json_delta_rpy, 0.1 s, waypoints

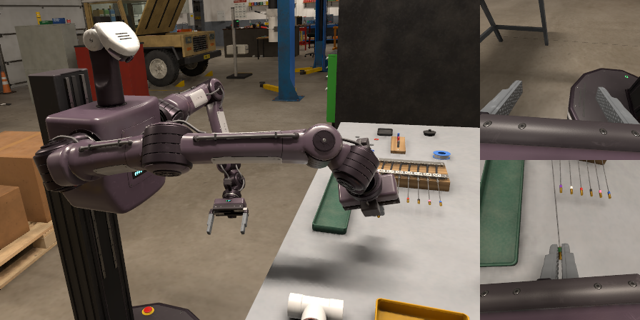R 749 -28 923, 20 67 -72, 96 1 28, 5. L 264 230 654, 15 -87 -47, -99 -12 -10, 110. Camera 755 -873 1343, -34 88 -34, 94 34 -5

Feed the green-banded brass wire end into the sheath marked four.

{"right": {"position": {"x": 0.0, "y": 3.8, "z": 0.2}, "rotation": {"roll": -0.7, "pitch": -0.3, "yaw": 0.0}, "grip": 0.00}, "left": {"position": {"x": 0.0, "y": -0.1, "z": 0.0}, "rotation": {"roll": 0.1, "pitch": -0.1, "yaw": 0.0}}}
